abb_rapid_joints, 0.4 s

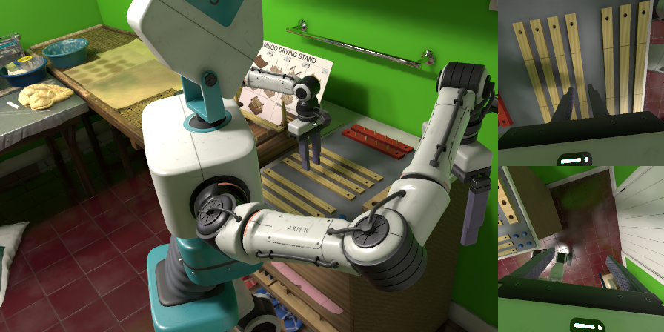R joints 121 54 -94 94 110 -109 43, 439 -301 318, 0 0 -100, 0 -100 0, 128. L joints 73 68 -80 118 82 -88 -16, 388 306 62, -1 0 -100, -91 -41 1, 34. Torso joints 326. Base. Camera 1 -882 923, 13 82 -56, 96 -24 -13
T_ROB_R: MoveAbsJ [120.9,53.8,-94.0,94.3,110.4,-109.2,43.4], vmax, fine, tool0;
T_ROB_R: g_MoveTo 128.0;
T_ROB_L: MoveAbsJ [73.4,68.0,-80.3,117.7,82.2,-88.0,-16.4], vmax, fine, tool0;
T_ROB_L: g_MoveTo 34.0;
Set_torso [326.3];
Set_base [0.0,0.0,0.0];

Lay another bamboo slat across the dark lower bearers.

T_ROB_R: MoveAbsJ [120.9,53.8,-94.0,94.2,110.4,-109.3,43.3], vmax, fine, tool0;
T_ROB_L: MoveAbsJ [73.3,64.8,-81.1,117.1,80.8,-87.5,-14.3], vmax, fine, tool0;
